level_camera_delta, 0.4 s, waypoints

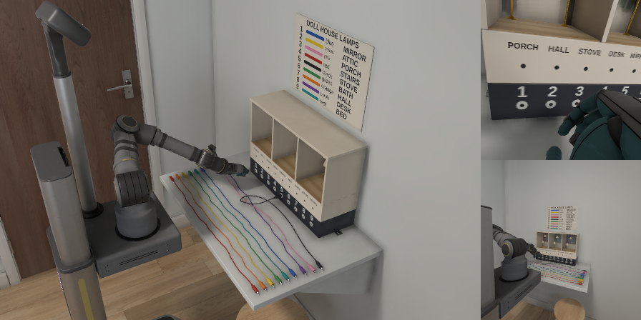R -8 1125 1653, 9 81 57, 99 -4 -10, 8, tips 15 25 90, 15 54 91, 5 36 62. Base. Camera 1189, 0 54 84, 100 0 0

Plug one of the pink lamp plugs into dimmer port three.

R440523589499441484501t500500500m500500500 B500500500
